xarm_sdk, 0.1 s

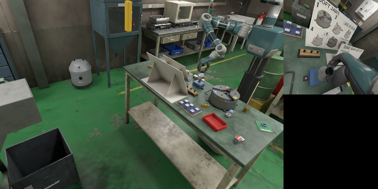R 457 -145 976, -2 1 -100, 88 -48 -2, 20, tips 14 29 124, 24 63 125, 6 64 125, -10 43 56, -22 42 51. Base. Camera 1560 752 1618, -41 -71 -58, -89 46 6
arm.set_servo_cartesian([457.2, -145.3, 976.0, -178.8, 0.2, 61.1])
arm.set_gripper_position(174)
arm.move_thumb(14.3, 28.5, 124.2)
arm.move_index(24.2, 62.8, 125.2)
arm.move_middle(6.5, 63.6, 125.1)
arm.move_ring(-9.7, 43.2, 55.6)
arm.move_little(-21.9, 41.6, 50.7)
base.move(0.0, 0.0, 0.0)

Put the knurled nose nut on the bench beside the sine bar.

arm.set_servo_cartesian([457.6, -146.6, 977.5, -178.8, -0.4, 90.9])
arm.set_gripper_position(46)
arm.move_thumb(16.3, 45.2, 119.3)
arm.move_index(22.4, 53.6, 122.5)
arm.move_middle(6.2, 55.4, 121.2)
arm.move_ring(-9.9, 42.6, 55.8)
arm.move_little(-21.4, 41.2, 51.1)
base.move(-0.1, 0.0, 0.0)
